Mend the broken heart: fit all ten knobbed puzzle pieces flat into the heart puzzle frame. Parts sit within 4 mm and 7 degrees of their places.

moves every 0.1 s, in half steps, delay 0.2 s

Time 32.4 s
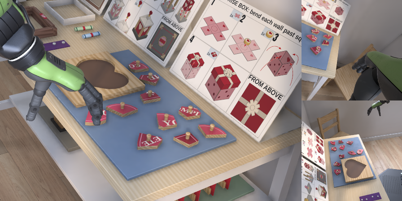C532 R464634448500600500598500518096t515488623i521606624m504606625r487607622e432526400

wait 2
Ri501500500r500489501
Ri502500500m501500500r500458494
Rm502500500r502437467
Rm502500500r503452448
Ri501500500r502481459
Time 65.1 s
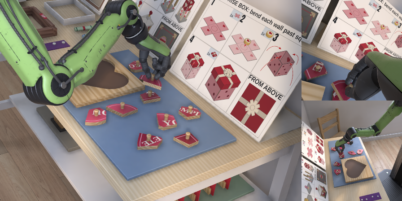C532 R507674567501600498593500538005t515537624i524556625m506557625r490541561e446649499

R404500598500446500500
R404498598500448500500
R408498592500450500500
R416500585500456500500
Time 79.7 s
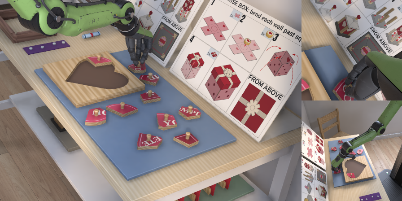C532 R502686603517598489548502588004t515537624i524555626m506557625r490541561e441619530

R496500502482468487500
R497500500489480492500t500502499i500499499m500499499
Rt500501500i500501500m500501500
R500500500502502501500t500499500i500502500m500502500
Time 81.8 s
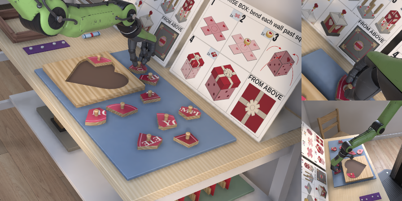C532 R503686602500600500572500570009t515535625i524559626m506559625r490540566e442619529

Rt500500499i500499500m500495500
R501502498t500502499i500498499m500499499
Rt500506498i499497498m500499498r500500499
Ri499497499r500500497
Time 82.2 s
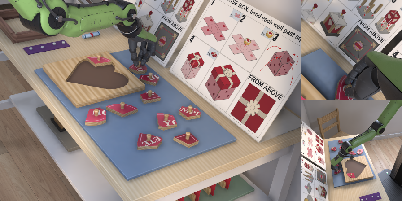C532 R503686602500600500572500570005t515535625i524556626m506555626r490540566e442619529

hold
Rt501505499r500500497
Rm500498500r500501498
hold
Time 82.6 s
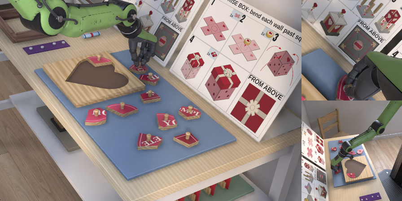C532 R503686602500600500572500570004t515537625i524556626m506556625r490541561e442619529

hold
R500474500
R494448498
R468436490
R439448479500496503500
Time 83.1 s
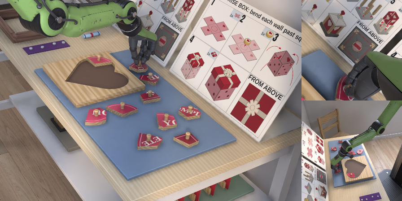C532 R503681602500600500572500570004t515537625i524556626m507556626r490541561e442620527

R422470475500494503500
R424490476503492502500
R436500479502494501500
R454502485500494503500
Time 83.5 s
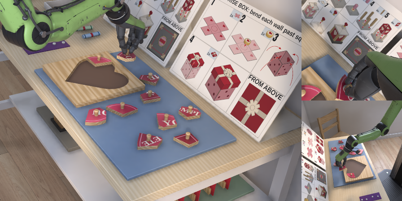C532 R489674597499600502569500572004t515537625i524556626m507556626r490541561e431627518

R476502493
R491500499
hold
R499500502
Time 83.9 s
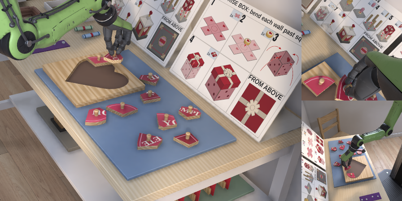C532 R483674595498600502567500574004t515537625i524556626m507556626r490541561e427629515

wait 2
R479500502501494498500
R456500503501488498500
R434500503501482498500
R424500503502480497500
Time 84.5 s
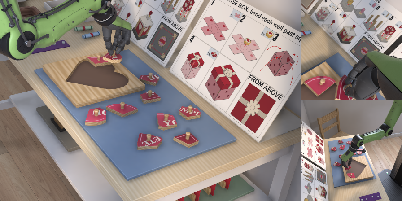C532 R480674595498600502565500576004t515537625i524556626m507556626r490541561e423630515

R423506505502480497500
R435516505502482497500
R458528504501490498500
R479534502
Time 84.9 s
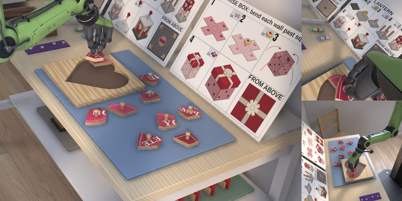C532 R466675596500600504554497584004t515537625i524556626m507556626r490541561e411631513

R493530503
R499522502
R500514500
R500510500500500500500
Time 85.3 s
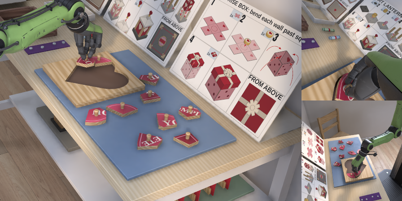C532 R462682596500600504551497586004t515537625i524556626m507556626r490541561e410632512

R499508502
R498504506
R498502506
R498500506500498500500
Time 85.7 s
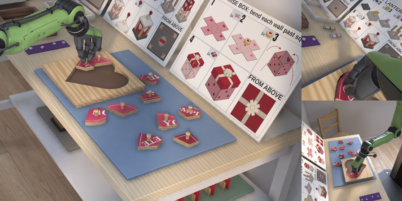C532 R462683597500600504551497586004t515537625i524556626m507556626r490541561e410632513

R498502503
R499502502
hold
hold
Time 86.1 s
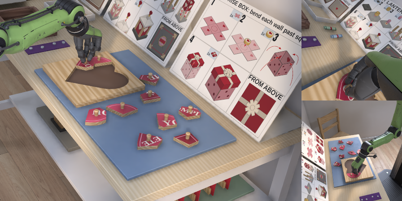C532 R461684597500600504550497586004t515537625i524556626m507556626r490541561e410631513

Rt501502499i500498499m500499499
R500500500t500499500i500499500m500499500
Rt500499500i500502500m500502500
Rt500497500i500503500m500503500
Rt500496500i500504500m500505500
Rt500494500i500507500m500507500r500500501
Rr500499503
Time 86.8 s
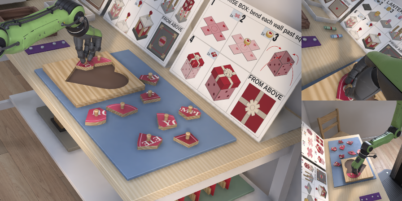C532 R461684597500600504550497586009t515535625i524559626m507559625r490541561e410631513

Ri500503500m500503500r500499504
hold
hold
R500498500r500500501
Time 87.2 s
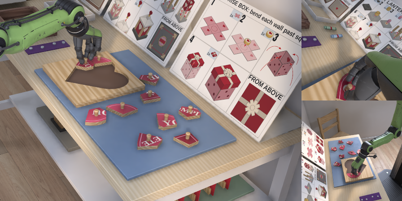C532 R461684597500600504550497586020t515530625i524565626m507565625r490540565e410631513

hold
R500488500
R501474498
R516464487500506500500
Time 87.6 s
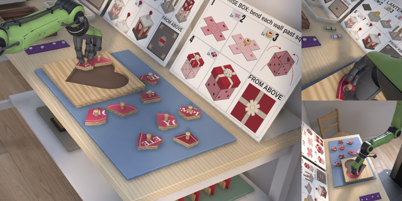C532 R462682597500600504550497586020t515529625i524565626m507565625r490540566e410631513

R541466466500514500500
R565474446498524499500
R583482431497530500500
R592486425497536500500
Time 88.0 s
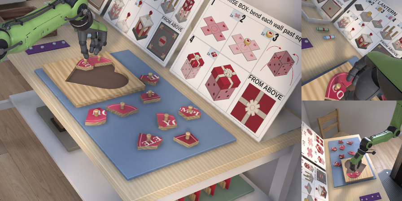C532 R469676591500600504558497581020t515529625i524565626m507565625r490540566e414632509

R592488425497538500500
R592488425497538500500
R592486425497538500500
R588486427497538500500
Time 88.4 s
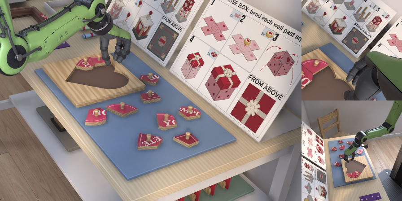C532 R488673576500600502578499563020t515529625i524565626m507565625r490540566e427631498

R579488433497536500500
R569490444498532499500
R558490453498526499500
R545492464498522499500
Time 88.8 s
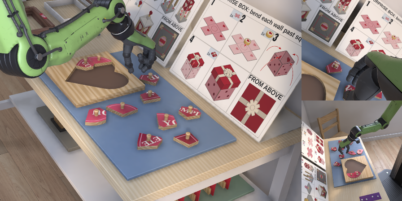C532 R504671562500600501591500541020t515529625i524565626m507565625r490540566e439627491

R532494471500516500500
R520496482500510500500
R509498491
hold
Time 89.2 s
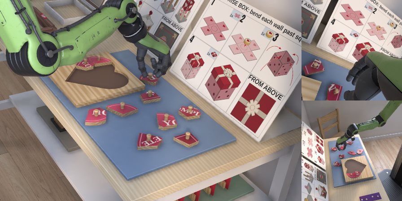C532 R511670556500600500596500529020t515529625i524565626m507565625r490540566e444625489

hold
R500506503495486497500
R498514506490470490500
R495526511483452483500
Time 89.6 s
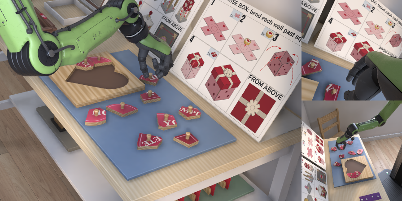C532 R512670556501600499595499532020t515529625i524565626m507565625r490540566e444625489

R492532514476440478500
R492536514473436476500
R492538514474440474500
R493540510477448477500
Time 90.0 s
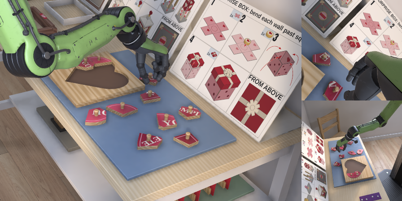C532 R511677559521597486570495571020t515529625i524565626m507565625r490540566e440627489

R493538507479458481500t500501500i500499500m500499500
R495536504483468486500t500505499i499497499m500497499r500500499
R496530502490480490500t500502500i500497500m500497500r500500501
R499520502496490495500t500504499i500497499m500498499r500500499
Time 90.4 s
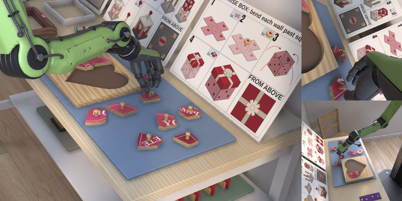C532 R511684560537591481549498587017t515531624i524563625m507563625r490540566e437628491

Rt500499500i500501500m500501500r500500501
Rt500499500i500501500m500500501
Rm500500501
Rt500503500i500497500m500496500
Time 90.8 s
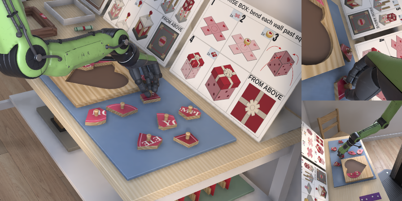C532 R511687560540590482545498589015t515532624i524562625m507562626r490540567e437628491

Rt500504500i500495500m500494499
Rt500504500m500494500r500500499
Rt500504500i500495500m500495500
Rt500504500i500495500m500495500
Rt500501500i500499500m500499500
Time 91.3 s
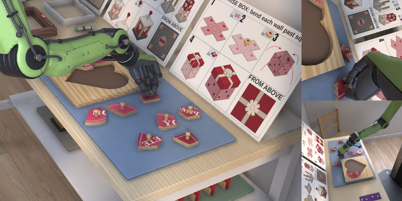C532 R511686560540590482545498589007t515535624i524558625m507556625r490540566e437628491

Rt500504499i499499499m500499499r500500499
R498500499t501504498r500500497
R500500500502502501500t501506499i499496499m499496499
R501498498507514507500r500500497
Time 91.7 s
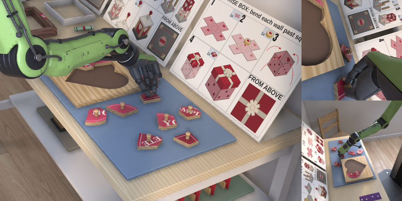C532 R511686560540590482545498589005t515536624i524558626m507555626r490540564e437628491

R503496500515528518500
R506496499523546526500
R507498497530558531500t501505498m500498499r500501499
R508498496531566532500
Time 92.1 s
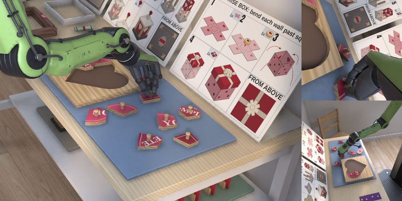C532 R511686560526595484562496579003t515537625i524557626m506553626r490540562e438628492

R508498496531572532500
R508498496529574532500
R505500496527576531500
R505500496521578532500
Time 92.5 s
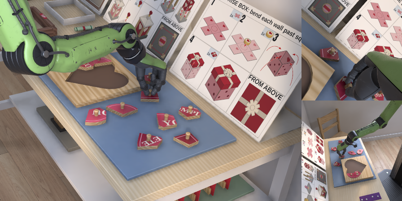C532 R511686559502600498590499544002t515537624i524557626m506552625r490541561e441626494

R503500495515580530500m501500500
R505498496511580530500
R504500498504582530500
R504500498499582529500
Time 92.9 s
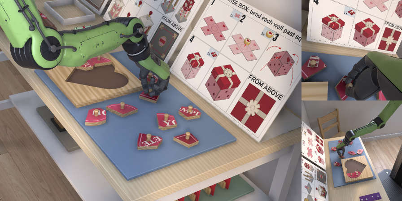C532 R511686560484597517598518490002t515537624i524557626m506552625r490541561e445625500

R503500500496580527500
R501498498493578524500
R501498498491576520500
R501498496490566515500
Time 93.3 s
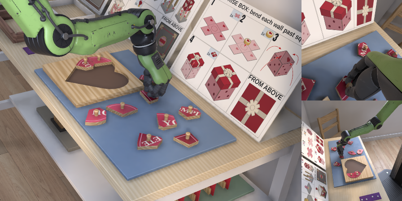C532 R511686560478593528571535439002t515537624i524557626m507553625r490541561e452620512

R500498497489556512500
R500500497491544509500
R500500500494532505500t501503499
R498500499496516502500t500501500i500499500
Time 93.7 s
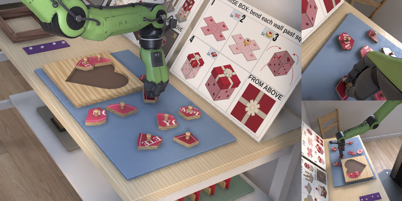C532 R512686560482594531529535411003t515537624i524557626m507553625r490541561e457613522

R501500498499502502500t500499500i500501500m500501500
R501500498500496500500t500498500i500503500m500502500
R501498498503490500500t501497500i500505500m500504500
R500500500506472495500t501496500i500505500m500505500
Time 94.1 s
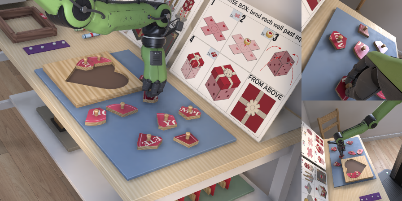C532 R512686560483594530523533409005t514535624i524557626m507553625r490541561e458612524

R500500500511452491500t501496500i500504500m500507500r500499502
R500500500513428485500t500499500i500501500r500499504
R500500500513408478500
R499500502511396471500r500500503
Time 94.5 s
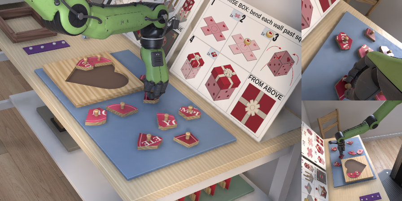C532 R512686560479593530553537424016t515531624i524563626m507561625r490540563e453618515

R498500503506394467500
R495500504498396464500
R494500505491398461500
R494500505483400461500
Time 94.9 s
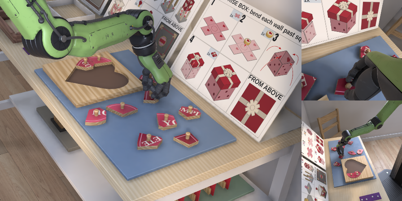C532 R512686559482597517597521484015t515532624i524562626m507562625r490540566e446624500

R493502507476404461500
R491502506469410464500
R491502506465416463500
R492502504467426464500
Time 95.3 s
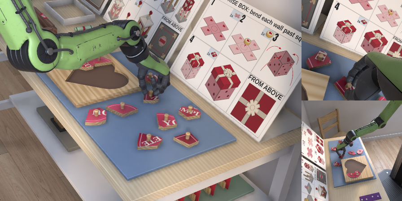C532 R511686559505600495586498550015t515532624i524562626m507562625r490540566e441627493

R492504501470438469500
R492504501474450474500
R495502504479460478500
R496502502488478486500
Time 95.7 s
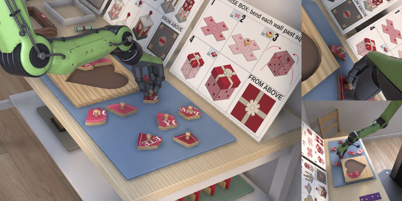C532 R511686559530594483557496582015t515532624i524562626m507562625r490540566e437628491

hold
R500500500500500500500
hold
R500500500500504503500
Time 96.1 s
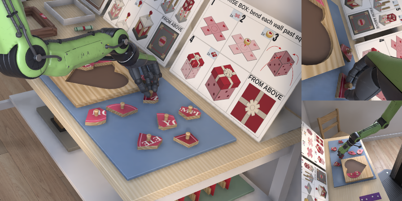C532 R511686560540590482545498590015t515532624i524562626m507562625r490540566e436628491

R502500501507516510500
R504498501517532517500
R507498500523544523500
R508498499524548525500
R507498500522544521500
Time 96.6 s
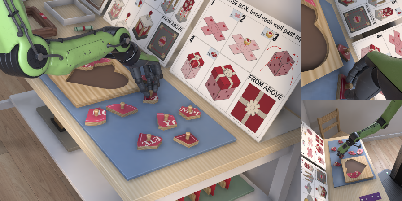C532 R511686560529594484558496581015t515532624i524562626m507562625r490540566e438628492

R506498499516534516500t500504500i500494500m500495500
R504498498509518509500t500505500
R503498500503506502500t500505500i499493499m500494500
Rt500505500i499493499m500494500
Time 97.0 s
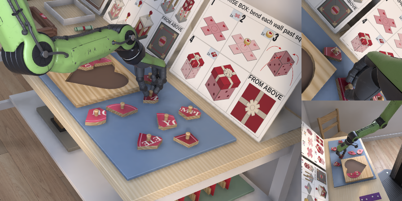C532 R512686560512599491579496561010t515534624i524559626m507559626r490540566e440627493

Rt500501500i499498500m500499500
Rt501506498i499498499m499498498r500500499
R498500499500502503500r500500497
R500500497505514506500
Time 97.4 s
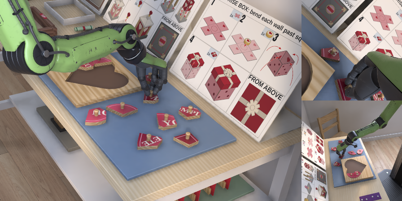C532 R512686560512599492580496560005t515536625i524556626m507556626r490540566e440627493

R501498498512528514500t501504499i500497499r500500497
R504498498518544520500
R505498496522558525500
R505500496520564527500m500499500r500501499
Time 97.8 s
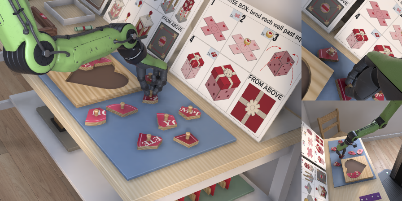C532 R512686560502600498590499544004t515536625i524556626m506556625r490540562e441626494

R505500496517562524500
R504500498512556521500
R502500497508548520500
R501500498504538515500
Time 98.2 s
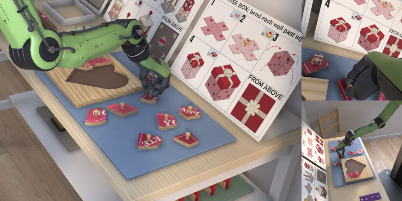C532 R512686560487598514599513502004t515537624i524556626m506556625r490541561e444625497

R501500498502528511500t500503499m500499500
R501500498501516506500t500501500i500499500
R500500500500502500500t500499500i500501500m500501500
R500500500500494497500t500498500i500503500m500502500
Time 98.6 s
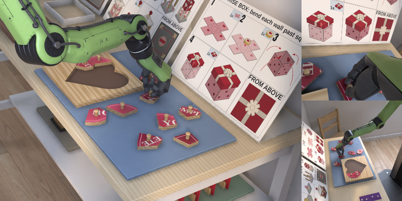C532 R512686560482597519596521482004t515536625i524556626m506556625r490541561e446624501

R500500500500490497500t500497500i500504500m500504500
R499498502497476490500t500496500i500505500m500505500
R497498500494460484500t500497500i500504500r500500502
R497500500491444479500r500499503
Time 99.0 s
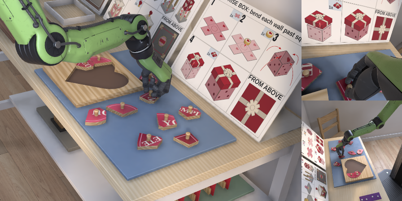C532 R512686560484597517598518490012t514533625i524560626m506560625r490541561e445625499

R495500504486438475500t501500500i499501500r500499504
R497500505485444477500
R497502505488456482500
R498502503493474490500r500500501
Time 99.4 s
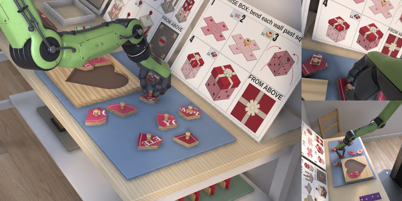C532 R512686560495600504596504529016t515531625i524562626m506562625r490540565e443626495

hold
Ri500499500
hold
R498500499500498500500
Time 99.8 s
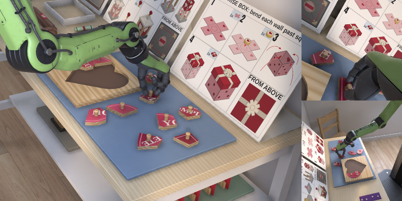C532 R512686560500600500592500540015t515531625i523562626m506562625r490540566e442626494

R497500500496488495500
R499500502493478490500
R499500502493484493500
hold
hold
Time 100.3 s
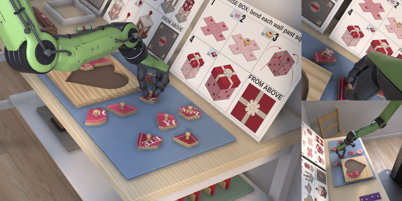C532 R512686560505600496587498548015t515531625i523561626m506562625r490540566e441627494

R499500502500500500500t500505500i500495500m500496500
Rt500506500i500494500m500495500
Rt500506500i500494500m500495500
Ri500495500m500495500
